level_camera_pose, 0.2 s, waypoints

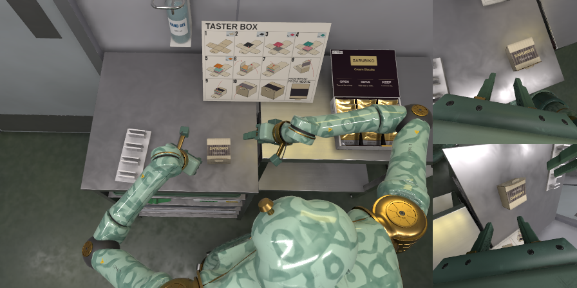R 122 951 381, -53 82 21, -84 -54 0, 52. L -81 969 324, 24 90 37, 84 0 -54, 40. Base. Camera 1934, 0 93 36, 100 0 0
R530738345447582521416446500052 L480742331524590537584500446040 B500500500

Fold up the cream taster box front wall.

R536735345454585527412452501079 L469739334532589532570500429080
